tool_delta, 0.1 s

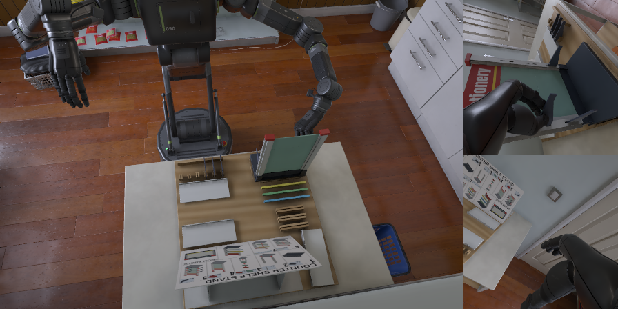R -388 664 574, 0 100 0, 15 0 -99, 96, tips 15 -12 123, 21 106 124, 4 106 125, -13 107 122, -28 104 102. L 328 976 586, 20 80 -57, 93 2 36, 0, tips 16 -41 124, 25 -55 125, 7 -53 125, -10 -42 56, -22 -42 51. Base. Camera 1981, 4 88 48, 100 -4 0

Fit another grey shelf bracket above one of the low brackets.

R500500500 L499508501511501514500t502481492i498509496m498508496r500500501l501500500
